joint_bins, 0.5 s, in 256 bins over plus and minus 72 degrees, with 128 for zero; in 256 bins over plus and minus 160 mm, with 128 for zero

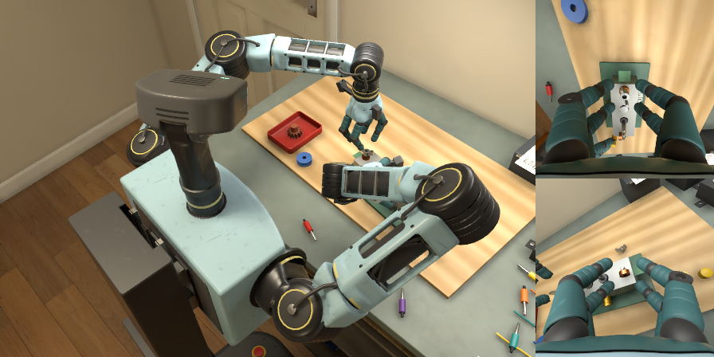R joints 126 20 -125 129 -128 75 55, 487 -73 124, 79 -7 -61, -31 -90 -29, 30, tips 19 -23 131, 19 23 131, -19 23 131, -19 -23 131. L joints 107 21 -103 77 -73 87 50, 531 81 135, 0 0 -100, 100 -8 0, 27, tips 19 21 131, 19 -22 131, -19 -22 131, -19 22 131. Torso joints 660. Base. Camera -168 -531 1033, 37 56 -75, 77 -63 -9

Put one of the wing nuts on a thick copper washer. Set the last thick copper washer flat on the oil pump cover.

127 116 120 129 115 138 126 69 128 128 128 128 128 128 128 128 128 128 128 128 128 128 128 128 128 128 128 61 128 128 128 128 128 128 128 128 128 128 128 128 128 128 128 128
